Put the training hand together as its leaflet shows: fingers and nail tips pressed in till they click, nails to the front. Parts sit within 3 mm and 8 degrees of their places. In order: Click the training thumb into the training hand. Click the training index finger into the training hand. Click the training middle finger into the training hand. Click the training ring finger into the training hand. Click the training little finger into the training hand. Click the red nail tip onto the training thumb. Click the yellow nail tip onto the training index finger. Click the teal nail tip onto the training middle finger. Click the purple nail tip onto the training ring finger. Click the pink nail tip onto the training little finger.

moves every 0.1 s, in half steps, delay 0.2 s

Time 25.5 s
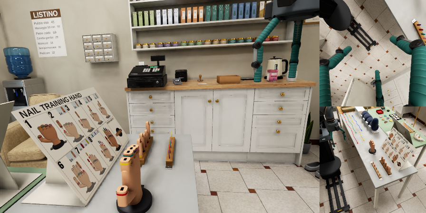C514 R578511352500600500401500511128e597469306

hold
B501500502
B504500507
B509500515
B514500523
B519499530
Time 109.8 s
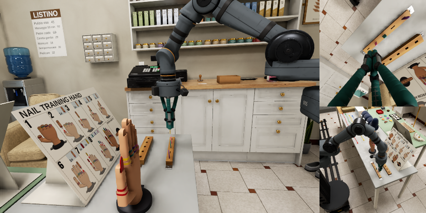C514 R511564435500600500488500401003e547451414

R479446409
R479450402
R481454401
R480456399
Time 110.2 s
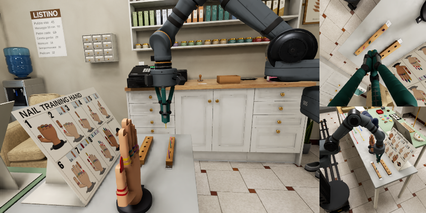C514 R506551414500600500488500401003e549440396

R480458399
R479458398
R479458398
R480458399
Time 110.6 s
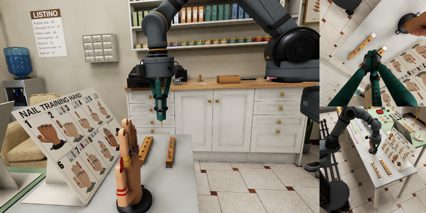C514 R503542394500600500488500401003e550436385

R480458399
R477456399500500500500
R477458399
R475460402
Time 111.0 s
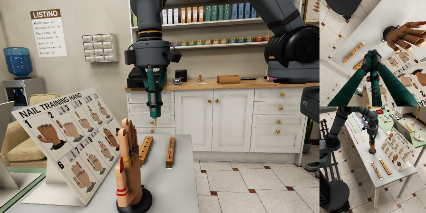C514 R498533372500600500488500401003e551433371

R473462408
R472464415
R470468423
R467476438
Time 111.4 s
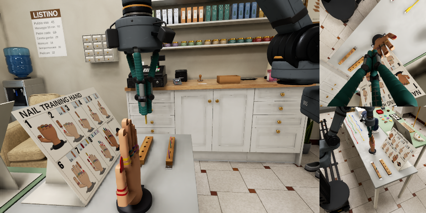C514 R493524351500600500488500401003e549434359

R467484456
R470498478
R473510496
R483510502
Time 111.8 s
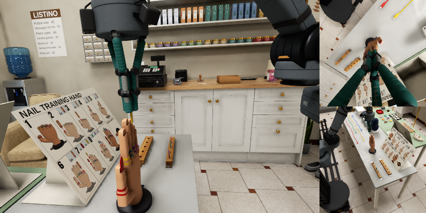C514 R487519339501600500488501401003e544438351

R494504501
hold
hold
hold
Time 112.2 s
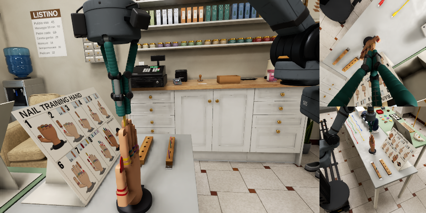C514 R484520339500600500488500401003e541441350

hold
R498504501
R498508501
R498512501
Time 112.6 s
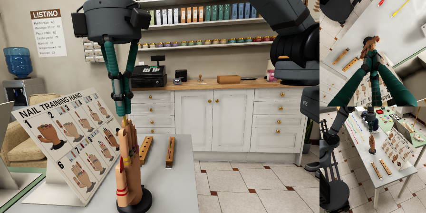C514 R484520339500600500488500401003e541441350

R498512501
R498510501
R498510501
R498510501
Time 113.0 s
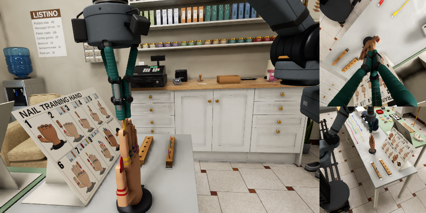C514 R483523339500600500488500401003e540442350

R497510499
R497510499
R500508500
R500508500
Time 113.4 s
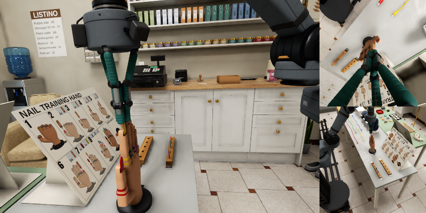C514 R483525339501600500488500401003e540442350

R500510500
R500512500
R500514500
R500518500
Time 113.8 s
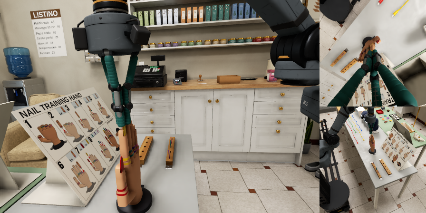C514 R483526339500600500488500401003e539442350

R500520500
R498518501
R498502501500500500500
hold
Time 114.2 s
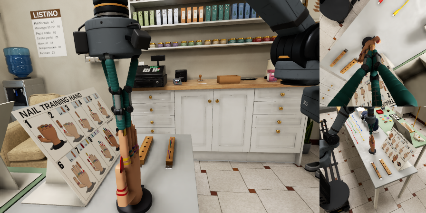C514 R483528339500600500488500401003e539442350

hold
hold
hold
hold
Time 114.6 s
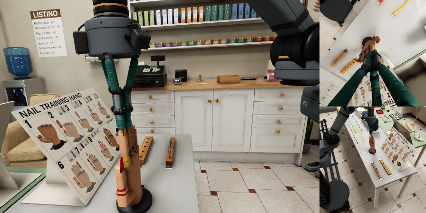C514 R483528339500600500488500401003e539442350

R500498500
hold
R500496500
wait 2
R501498502500500500512
R501500502
hold
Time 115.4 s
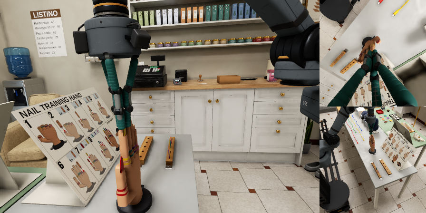C514 R483528339500600500488500401003e540442350

R500502500
hold
hold
hold
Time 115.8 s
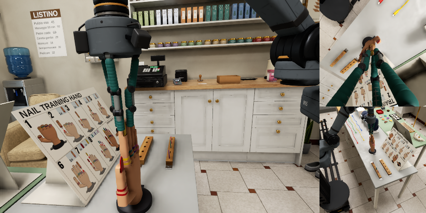C514 R483528339500600500488500401015e540442350

hold
R499486498
R500470500
R507466505
R516474512
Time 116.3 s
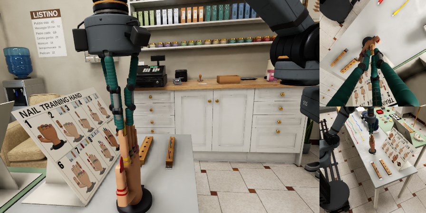C514 R483526339500600500488500401015e540442350

R523488531499488498500
R529500550499478498500
R532512567500474500500
R534524575500472500510
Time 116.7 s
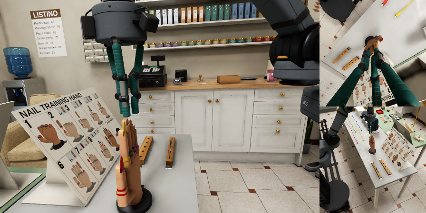C514 R487521344500600500494500400015e543439353

R534536580499472498500
R532544585499472498500
R529552589500474500500
R529556589500474500500
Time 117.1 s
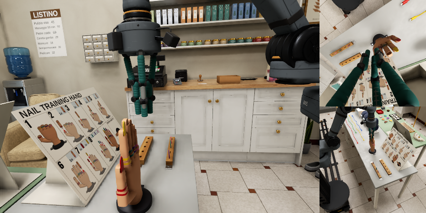C514 R494527360500600500515500401022e549435363

R529558589500472500500
R528560590500472500500
R528562590500474500500
R527562588500474500500
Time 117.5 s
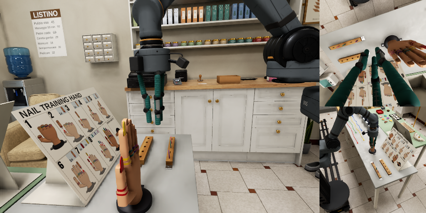C514 R500540380500600499536499407025e550435375

R527562588500472500500
R525560584501472502500
R524558583501474502500
R524554578500474500500
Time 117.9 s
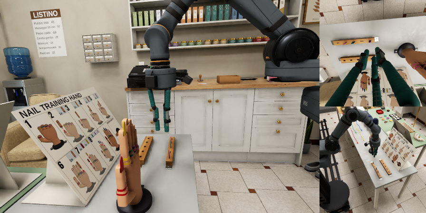C514 R505554399500600499554499416025e547439388

R520550571502472499500
R517542561501472502500
R513530545501472502500
R511518528501476502500
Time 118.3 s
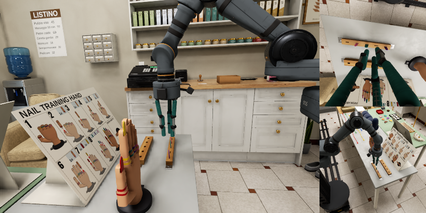C514 R510565415501600499571499429025e545446401

R505510513502484499500
hold
hold
hold
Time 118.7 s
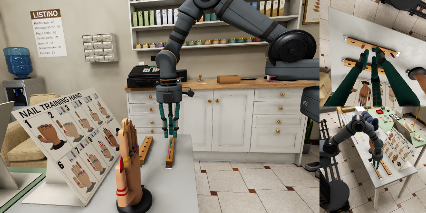C514 R512569421501600500580499441025e545449407

R499506503501502502492
R497516504
R499526503
R499530503
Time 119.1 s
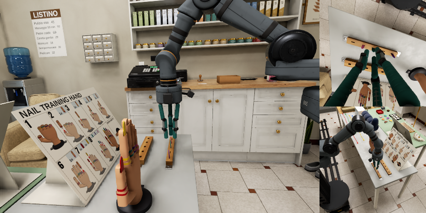C514 R512570421500600500580500440022e545450407

R498524501
R500514500500500500483
R500506500
R502504499
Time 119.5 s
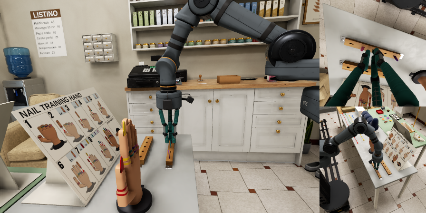C514 R511576421500600500580500440016e542453408

hold
R500502500
hold
hold
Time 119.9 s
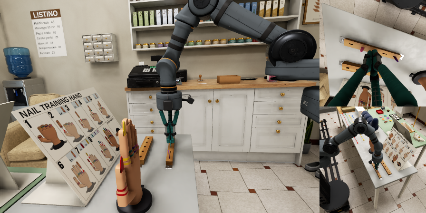C514 R512576421500600500580500440003e542454408

R498488501
R496472497
R491456482
R487448464
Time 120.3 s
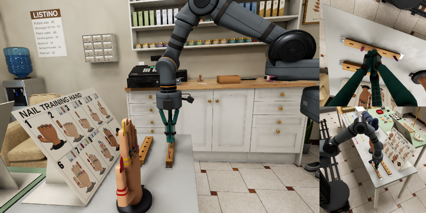C514 R512574421500600500580500440003e542453408

R481440447
R478436437
R476436429
R473434424
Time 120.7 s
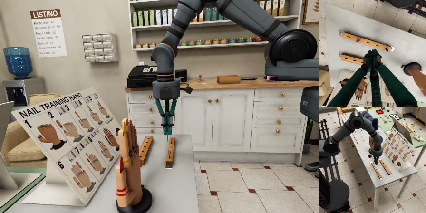C514 R508562413500600500580501440003e546446401

R470432419
R469432417
R469434417
R469434417
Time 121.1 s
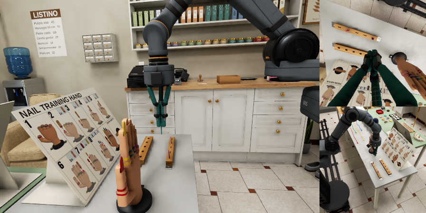C514 R502547396500600500580500440003e548439389

R469434417
R469434417
R469436417
R468438420
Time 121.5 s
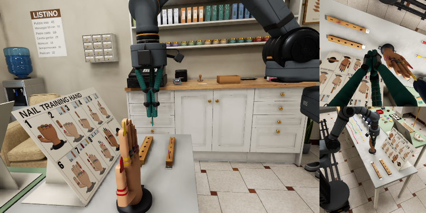C514 R496533378500600500580500440003e550435377

R467444422
R470452428
R472462436
R477474444
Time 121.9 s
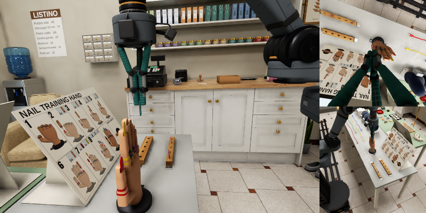C514 R490520360500600500580500440003e548436367

R482492458
R488508473
R493510488
hold
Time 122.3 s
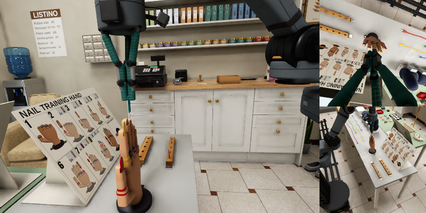C514 R485515349500600500580500440003e543439359

R498500501
hold
hold
R498504501
R498510501
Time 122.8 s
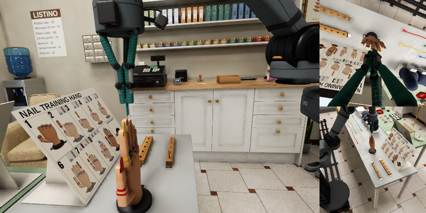C514 R485516348500600500580500440003e542440358

R498512501
R500512500
R500512500
R500510500
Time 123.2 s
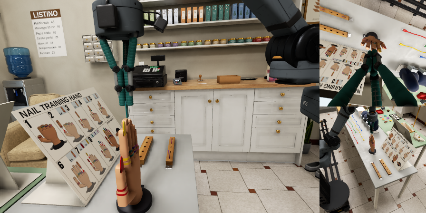C514 R484518348500600500580500440003e542440358

R497508499
R497508499
R497510499
R498510501501498502500
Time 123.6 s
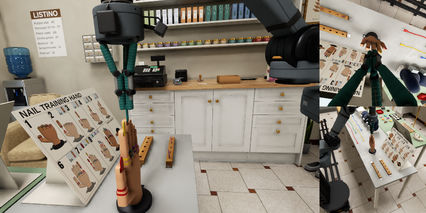C514 R484520348500600500580500440003e542440358

R498510501
R498508501
R498510501
R498514501
